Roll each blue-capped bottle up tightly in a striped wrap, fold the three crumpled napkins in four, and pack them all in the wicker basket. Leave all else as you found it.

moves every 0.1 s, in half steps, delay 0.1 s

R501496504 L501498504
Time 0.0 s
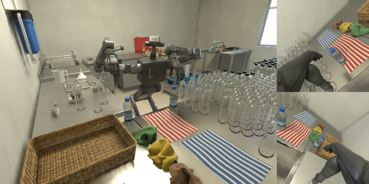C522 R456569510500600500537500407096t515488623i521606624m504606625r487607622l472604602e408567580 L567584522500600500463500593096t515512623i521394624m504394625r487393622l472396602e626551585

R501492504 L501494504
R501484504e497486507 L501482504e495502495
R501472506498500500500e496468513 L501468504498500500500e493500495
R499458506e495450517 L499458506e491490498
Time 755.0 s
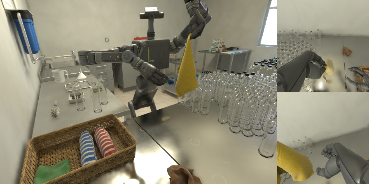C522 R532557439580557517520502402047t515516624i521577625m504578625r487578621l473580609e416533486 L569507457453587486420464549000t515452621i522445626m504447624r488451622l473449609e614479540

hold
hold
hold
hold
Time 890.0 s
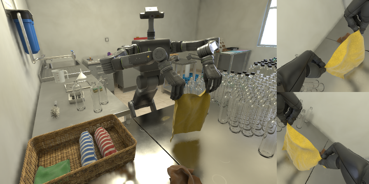C522 R545577417502600501558500419000t516541626i522550626m508548626r488547622l472549610e456541462 L592577435499600500487500599000t514454623i521447626m503451626r488453622l472451609e632525528

hold
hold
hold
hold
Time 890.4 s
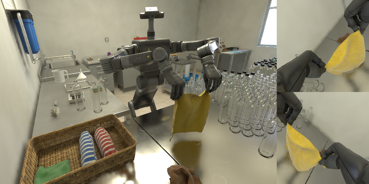C522 R545577417502600501558500419000t516541626i522550626m508548626r488547622l472549610e456541462 L592577435499600500487500599000t514454623i521447626m503451626r488453622l472451609e632525528

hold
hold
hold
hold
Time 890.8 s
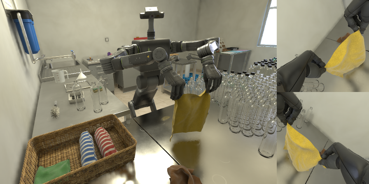C522 R545577417502600501558500419000t516541626i522550626m508548626r488547622l472549610e456541462 L592577435499600500487500599000t514454623i521447626m503451626r488453622l472451609e632525528

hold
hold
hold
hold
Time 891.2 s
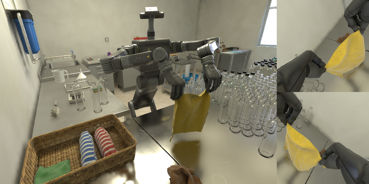C522 R545577417502600501558500419000t516541626i522550626m508548626r488547622l472549610e456541462 L592577435499600500487500599000t514454623i521447626m503451626r488453622l472451609e632525528

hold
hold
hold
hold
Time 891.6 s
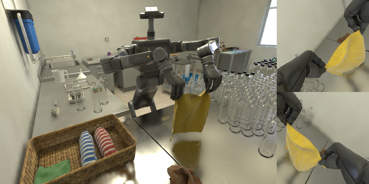C522 R545577417502600501558500419000t516541626i522550626m508548626r488547622l472549610e456541462 L592577435499600500487500599000t514454623i521447626m503451626r488453622l472451609e632525528

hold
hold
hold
Re500492500
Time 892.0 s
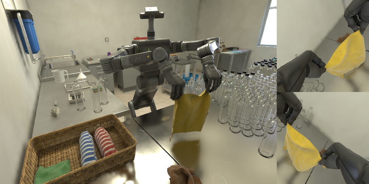C522 R545577417502600501558500419000t516541626i522550626m508548626r488547622l472549610e456541462 L592577435499600500487500599000t514454623i521447626m503451626r488453622l472451609e632525528

Re500472498
Re496458499
Re498452498
Re498452500 Le498494498
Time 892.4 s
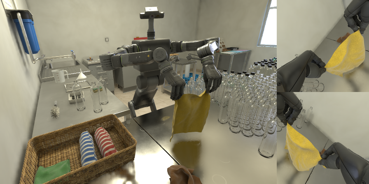C522 R545577417501600501558500419000t516541626i522550626m508548626r488547622l472549610e455536462 L592577435499600500487500599000t514454623i521447626m503451626r488453622l472451609e632525528

Re500454502 Le498496498
Re501448504
Re505456503
hold
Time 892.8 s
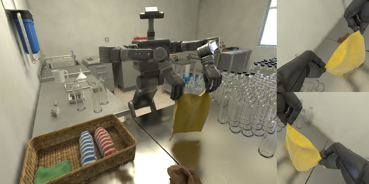C522 R545577417501600501558500419000t516541626i522550626m508548626r488547622l472549610e455527463 L592577435499600500487500599000t514454623i521447626m503451626r488453622l472451609e631525528

hold
hold
hold
hold
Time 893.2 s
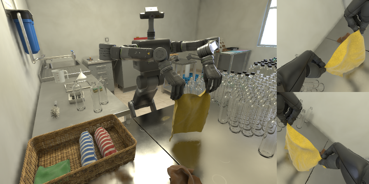C522 R545577417502600501558500419000t516541626i522550626m508548626r488547622l472549610e455523463 L592577435499600500487500599000t514454623i521447626m503451626r488453622l472451609e632525528

R501508504 L501508506
R499520506498500502500 L504520507500500498500
R498536511 L503536514
R495542517498500502500 L500542518500500498500
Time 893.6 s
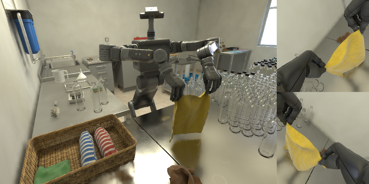C522 R545580418501600500558500419000t516541626i522550626m508548626r488547622l472549610e455524463 L592580436499600500488500599000t514454623i521447626m503451626r488453622l472451609e632526528

R488548531 L494548532
R482546540e482516504 L488546541
R479546547e476516505 L486546550
R481544549e479514506 L484546550
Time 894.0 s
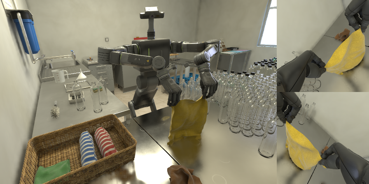C522 R542589423500600500558500419000t516541626i522550626m508548626r488547622l472549610e453528463 L590589442500600500488500599000t514454623i521447626m503451626r488453622l472451609e635530530

R482546551 L484546552e513516512
R482544551 L484544550e510516510
R482540551 L484540550
R480544551 L482546553502500500500
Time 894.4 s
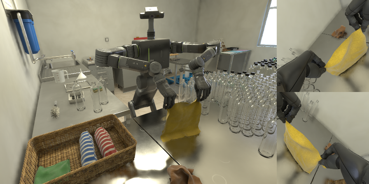C522 R539599433500600500558500419000t516541626i522550626m508548626r488547622l472549610e448531465 L587599452500600499487501599000t514454623i521447626m503451626r488453622l472451609e638533533

R482542551502500502500 L480542551502500500500
R482542553 L480542551
R482540553502500502500 L482540551504500501500
R480540553503500504500 L482540553
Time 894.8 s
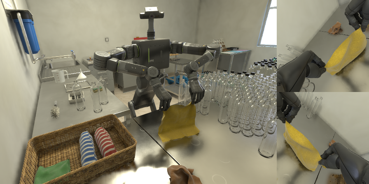C522 R535608443500600501558501418000t516541626i522550626m508548626r488547622l472549610e445536466 L583608462500600501487499599000t514454623i521447626m503451626r488453622l472451609e640538535

R480538553505500503500 L480538555504500501500e504522507
R480536553505500503500 L479536555506500501500e501518504
R479534557505500503500 L479534557506500501500e498518502
R479530557505500505500 L479532557506500501500e498518502
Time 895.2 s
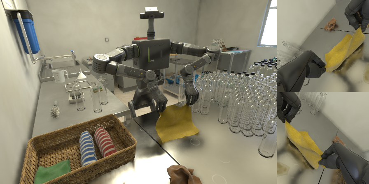C522 R530616453498600504558504419000t516541626i522550626m508548626r488547622l472549610e442540467 L579616472499600504488496599000t514454623i521447626m503451626r488453622l472451609e640543537

R480526555505500505500 L480528553506500501500
R483522548505500505500 L483522548508500500500
R488518539505500503500e498504500 L488516539
R489512529505500503500 L489510529504500501500
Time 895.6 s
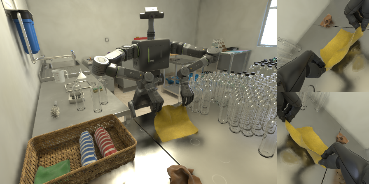C522 R527621464495600507558509419000t516541626i522550626m508548626r488547622l472549610e441544468 L575621483499600509488491599000t514454623i521447626m503451626r488453622l472451609e640547537

R495504517 L495506515
hold
L501498504
hold
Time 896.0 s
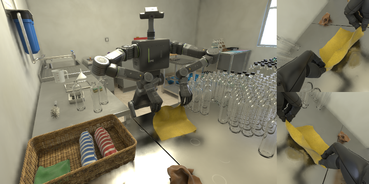C522 R525622466494599509557511419000t516541626i522550626m508548626r488547622l472549610e441544468 L574623485498599510488490599000t514454623i521447626m503451626r488453622l472451609e640548538

hold
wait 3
R499496504 L497496505
R496494509 L494496509
R493492514 L491494514
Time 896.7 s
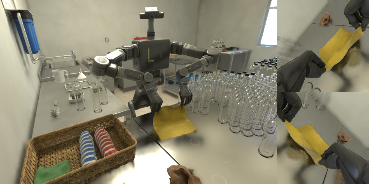C522 R525622466494599509558511419000t516541626i522550626m508548626r488547622l472549610e441544468 L574622485498599510488490599000t514454623i521447626m503451626r488453622l472451609e641548538

R489492516 L491492516
R487492519 L489490518
R487490519 L489490518
R491492516 L491492514
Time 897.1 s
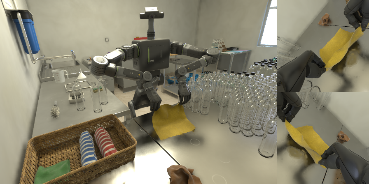C522 R523621469494599509558510419000t516541626i522550626m508548626r488547622l472549610e439544469 L572621488498599510488490599000t514454623i521447626m503451626r488453622l472451609e640548538

R494494511 L494494511
R497496507
L499498504
L500498502
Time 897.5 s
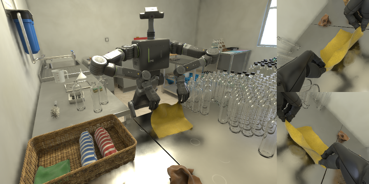C522 R522620471494599509557511419000t516541626i522550626m508548626r488547622l472549610e437544470 L570620490498599510488490599000t514454623i521447626m503451626r488453622l472451609e640548537

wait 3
R501498496 L501498496502498500500
R502498489502500500500 L502498489
R504498481504500501500 L504498481504500501500
R505498473505502503500 L505498474504500501500e494486489
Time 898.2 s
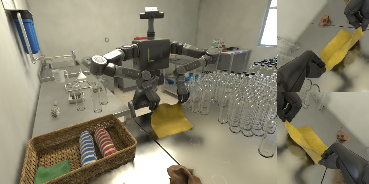C522 R522620470494599509558511419000t516541626i522550626m508548626r488547622l472549610e437544470 L570620489498599511487489598000t514454623i521447626m503451626r488453622l472451609e640548537

R506498468505502503500 L506498468505498503500
R507498464507502503500 L505498464507498503500
R507498464507502503500 L507498464507498505500
R509498464507502503500 L509500464507498503500
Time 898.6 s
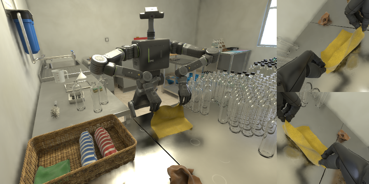C522 R523620464492599513556515419000t516541626i522550626m508548626r488547622l472549610e438542469 L571620483497599515486485598000t514454623i521447626m503451626r488453622l472451609e638546535

R509502464507502503500 L511504465507496503500
R509508465509504502500e518492490 L510508467507496505500
R508512468509504502500 L510512467509496504500
R506516470509504502500 L510516469509496504500
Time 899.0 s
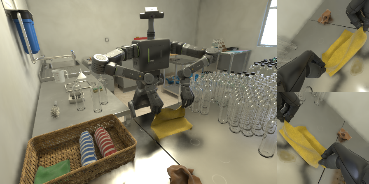C522 R524621456491598519555521419000t516541626i522550626m508548626r488547622l472549610e441541468 L573621475494598520485479597000t514454623i521447626m503451626r488453622l472451609e636546532

R506518470509504502500 L511518471507496503500
R508520470509504504500 L511520473507498503500
R509520472507502505500 L511522473507498505500
R511522473507502503500 L511522473509498504500
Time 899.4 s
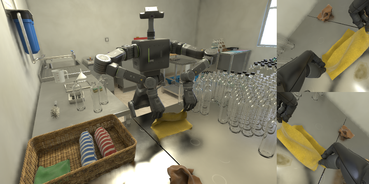C522 R526625450489596526552527419000t516541626i522550626m508548626r488547622l472549610e445541466 L575625469491596526483473595000t514454623i521447626m503451626r488453622l472451609e633548530

R509522476509502502500 L511524475509496504500
R509524476509502502500 L509524476507498505500
R508526478509502502500 L512526477507498505500e481512487
R508528480507502503500 L510526480507498503500
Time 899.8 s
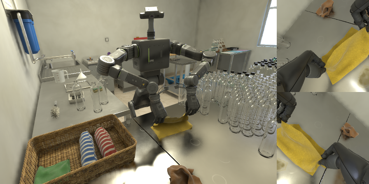C522 R527630445488594532550533420000t516542626i522550626m508548626r488547622l472549610e450543464 L577630464488594532483466593000t514454623i521447626m503451626r488453622l472451609e629552528

R508528480507502503500 L511530482507498503500
R509530482507502503500 L509532484505498505500
R507528484506502501500e527512494 L509528486505498503500
R506524489506502501500 L506524491505498503500
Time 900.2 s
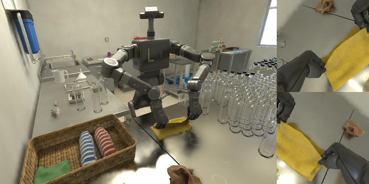C522 R529636440486592537549539422000t516542626i522550626m508548626r488547622l472549610e456547463 L578637460485592536483461591000t514454623i521447626m503451626r488453622l472451609e625555525

R504520491 L505520493
R503514495 L505514495502498502500
R502506500500500500500 L502506498
L502500502
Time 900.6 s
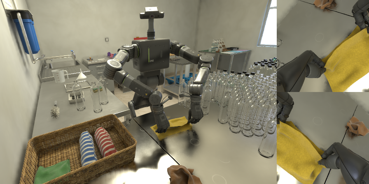C522 R530641438486591540548541423000t516542626i522550626m508548626r488547622l472549610e460549463 L579641458483591539483458589000t514454623i521447626m503451626r488453622l472451609e622558524

hold
hold
hold
R500500498t503534484 L502500500t504473486i498521491
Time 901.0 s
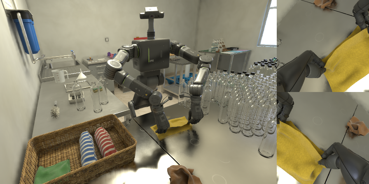C522 R530641438486591540548542423000t516542626i522550626m508548626r488547622l472549610e460549463 L579641457483590539482458589000t514454623i521447626m503451626r488453622l472451609e622558524

R497502495t502528488i498485493m497492495r500501500l500501500 L504502497t503480491i498517493m502507496r500499500l500498500
R498502488t500510496i499497498m497500498r500506500l500506500 L507502493t502497498i499505498m501497498r500493500l499494500
R499498484t500503498i501499499m498502499r500504500l499504500 L512500489t501504501i501502499m501498499r500495500l500495500
R502494479t501495499i503505500m499508500r500507500l500507500 L515496485t501511502i502497499m501492499r500493500l500493500
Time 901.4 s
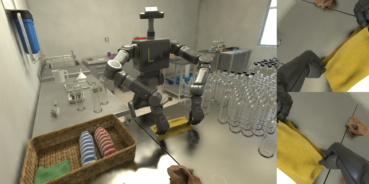C522 R529642436486591540548541423000t515542625i519553626m505549625r488550622l472552609e460550463 L580642456483590539482458589000t514454623i520445627m503448626r488449621l472448609e621559524

R504492479t500499499i501500499m499505500r500502500l500503500 L515492483t501508502i501500498m501497499r500497500l500497500
R504486479t500493499i500506499m499510500r500507500l501505500 L513486481498500500500t501512500i501493498m501492499r500493500l500493500
R504482479498500498500t500497500i500502500m500503500r500503500 L513482483496500499500t500503500i500498500m500498500r500497500l500497500
R503478483495500497500t500493500i500507500m500506500r500508500l500508500 L511478485494500499500t500506500i500493501m500494501r500493500l500492500
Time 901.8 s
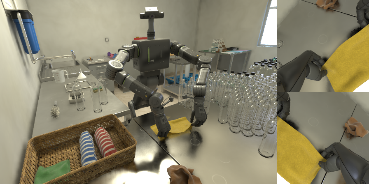C522 R530640431486591540548542423006t515537624i521557625m504558625r488556622l473558609e462550462 L583641452483591539482459589009t515466624i521442624m504441625r488442621l472441609e620559523

R501476485493500497500t500497500i500503500m500502500r500504500l500505500 L512476487493500497500t500502500i500497501l500495500
R502472487493502497500t500492500i500508500m500507500r500508500l500507500 L510474490493500497500t500508500i500492500m500492500r500491500l500491500
R504472489493502497500t500498500i500502500m500502500r500502500l500502500 L509472492493500497500t500501500i500499500m500499500r500498500l500498500e508480498
R502472491491500498500t500494500i500506500m500506500r500506500l500507500 L507472494493500497500t500505500i500495500m500495500r500495500l500495500
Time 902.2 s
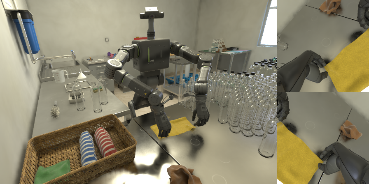C522 R530636428489592537548537421018t515530624i521563625m504563625r487564622l473565610e461548462 L585636449484592535482463591021t515471625i521435625m504435625r488435621l472433609e621557523

R501470494491500498500t500498500i500502500m500502500r500502500l500503500 L505470497493500497500t500501500i500498500m500499500r500498500l500498500
R499468496491500498500t500494500i500506500m500506500r500506500l500506500e488480500 L506470499491498498500t500505500i500495500m500495500r500495500l500495500
R500468500493500497500e488480500 L504468501491498498500r500497500
R500470502493500497500r500503500e490482500 L503470504493500497500
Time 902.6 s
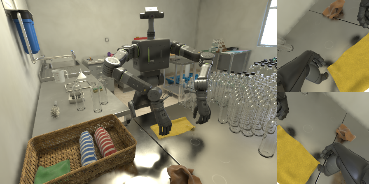C522 R530631426490594531549532419028t515526624i521568625m504568625r487569622l473571610e458545462 L586631448486594530480468593028t515475625i521431626m504431626r487431621l472429609e623553523

R498470500493502497500 L503470505493500497500
R496470503493502497500 L505468503493500497500
R496468503493500497500 L503470505493500497500
R497468505493500497500 L501470506493500497500
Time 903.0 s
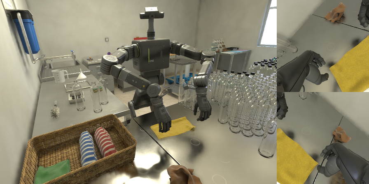C522 R530625426492596527549527417032t515524624i521570625m504570625r487571622l473573610e455542463 L587625448488596525480473594031t515476625i521430626m504430626r487429621l472427609e627549525

R496468503493500497500 L503470505493498497500
R499470504494500499500 L503470505494498499500
R497470505494500499500 L504470507494500499500
R497470507494500499500 L502470508493500497500e511478506
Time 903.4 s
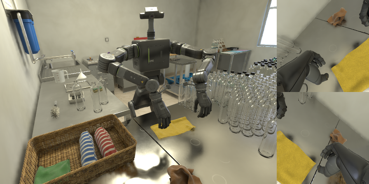C522 R529619426494597523549523416032t515524624i521570625m504570625r487571622l473573610e451539464 L587620448489597521479477595031t515476625i521430626m504430626r487429621l472427609e629546526

R497470505495500497500 L502470508
R497472505495500497500 L502472508496500499500
R495476507496500499500 L502474508496500499500
R497478507 L502480508
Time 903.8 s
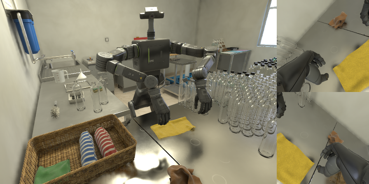C522 R528614426496598519549519415032t515524624i521570625m504570625r487571622l473573610e448537465 L588614449490598517478481596031t515476625i521430626m504430626r487429621l472427609e632542528

R499484504498500498500 L501484506498500498500
R500490502
hold
hold
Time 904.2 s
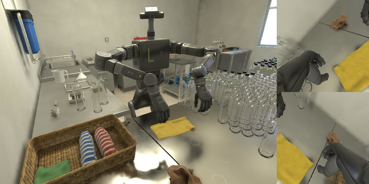C522 R528612426496598518550517415032t515524624i521570625m504570625r487571622l473573610e446536465 L588612450491598516478483596031t515476625i521430626m504430626r487429621l472427609e633541528

R501496504498506500500 L499486504
R501494506498512500500t500499500i500501500m500501500r500501500l500501500 L499470506498500498500
R504492507496518499500 L500452510496502499500
R504492507493524497500t500498500i500501500m500501500r500502500l500502500e507492496 L501440514495502497500
R504494509493528497500e509496496 L503430516493502497500e515458513
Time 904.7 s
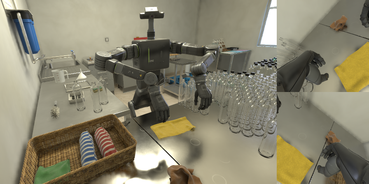C522 R528611427498599516543516411033t515523624i521571625m504571625r487571622l473573610e446536465 L587607450492599514478484596031t515476625i521430626m504430626r487429621l472427609e634539529

R506494511494532499500t500498500i500502500m500502500r500502500l500502500 L504424518493502495500
R509494513494534499500 L506420519493502497500
R509498514492534500500t500498500i500502500m500502500l500502500 L505426524495502497500
R511498516492534502500r500501500 L509430525495502497500
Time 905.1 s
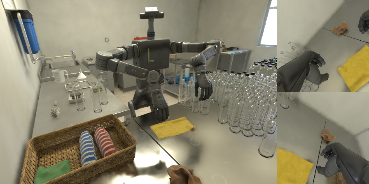C522 R529610428502599512523511403037t515521624i521573625m504573625r487573622l473575610e449536464 L588593453495599510479489597031t515476625i521430626m504430626r487429621l472427609e637530532

R514496518494534501500t500498500i500501500m500501500r500501500 L509434525495502497500
R514498518496534503500 L511440526495502497500
R514500518496534503500i500501500m500501500r500501500l500501500 L514444528495502497500e515468525
R518506519495534503500 L518446531496502499500e519466533
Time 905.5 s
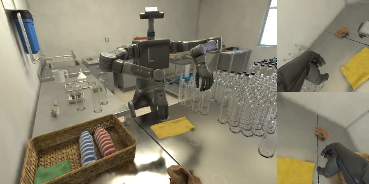C522 R532610431504600507500507400040t515519624i521574625m504574625r487574622l473577610e454538463 L590580457497600506480493598031t515476625i521430626m504430626r487429621l472427609e641524537

R521508522495534503500t500499500i500501500m500501500r500501500 L523448534496502499500e522474536
R524512526497534505500 L526452538498502498500e524484540
R526514527497534505500t500499500i500501500m501501500r500501500l500501500 L530454539498504498500e525486544
R526520527497534505500 L533458540498504498500e524486546
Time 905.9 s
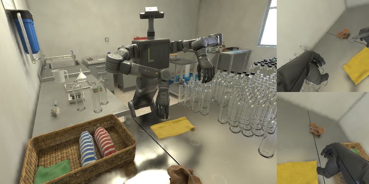C522 R536612434503600503476504403042t514519624i521575625m503575625r487575622l473577610e464540460 L594569464498600503481497598031t515476625i521430626m504430626r487429621l472427609e645519545

R526518527496534503500t501498500i500501500m500501500r500502500l500502500 L533458540496502499500e524486550
R526522527498534502500 L531462541
R526524529498536502500i500501500m500501500e562524504 L530466539498502498500
R524526528498536502500t500499500m500501500e560524506 L530470537
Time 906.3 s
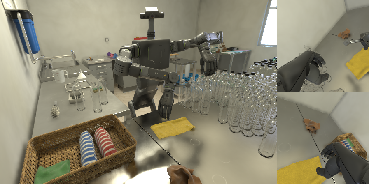C522 R541616440501600501453501411044t515517624i521576625m504576625r487577622l473579610e477545460 L601562471499600501483499599031t515476625i521430626m504430626r487429621l472427609e650516555

R524526526498534502500i500501500m500501500 L529474535
R519528525500534500500 L525476532
R519532525500534500500m500501500r500501500l499501500 L522478530
R515536524500534500500 L518480529
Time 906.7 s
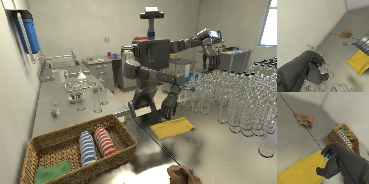C522 R546622445500600500433500425046t515516624i522577625m504577625r487577622l473579610e488550462 L607557478500600500484500599031t515476625i521430626m504430626r487429621l472427609e654516563

R515542524500534500500 L518482527
R515544522500536500500 L517484525
R515548522500534500500t500499500i499501500 L517486523
R512546520500532500500 L515490522
